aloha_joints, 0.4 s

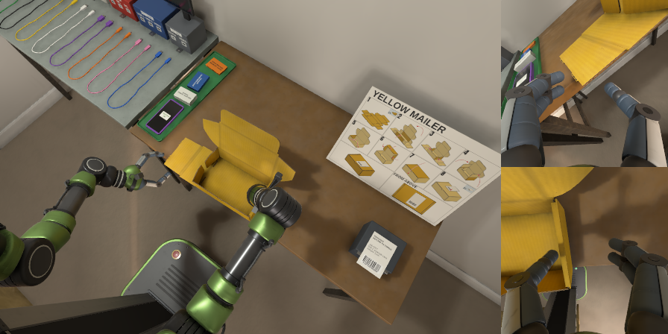R joints 0 -2 99 35 -89 83, 500 -171 897, 23 -9 -97, 7 -99 11, 75, tips 0 -49 146, 12 43 147, -12 43 147. L joints 38 -18 81 51 -76 -38, 409 243 801, 89 -24 -39, -43 -71 -56, 59, tips 0 39 146, 12 -37 147, -12 -38 147. Torso joints 746. Base. Camera 291 -266 1757, 29 24 -93, 59 -80 -2
[0.664, -0.321, 1.408, 0.886, -1.327, -0.669, 0.47, 0.000, 0.039, 0.146, 0.012, -0.037, 0.147, -0.012, -0.038, 0.147, -0.001, -0.027, 1.734, 0.605, -1.546, 1.448, 0.59, 0.000, -0.049, 0.146, 0.012, 0.043, 0.147, -0.012, 0.043, 0.147, 0.746, 0.000, 0.000, 0.000]

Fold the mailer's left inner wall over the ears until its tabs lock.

[0.662, -0.322, 1.409, 0.884, -1.326, -0.667, 0.47, 0.000, 0.038, 0.146, 0.012, -0.038, 0.147, -0.012, -0.038, 0.147, -0.137, -0.010, 1.640, 0.568, -1.429, 1.542, 0.58, 0.000, -0.046, 0.145, 0.012, 0.044, 0.147, -0.012, 0.044, 0.147, 0.746, 0.000, 0.000, 0.000]
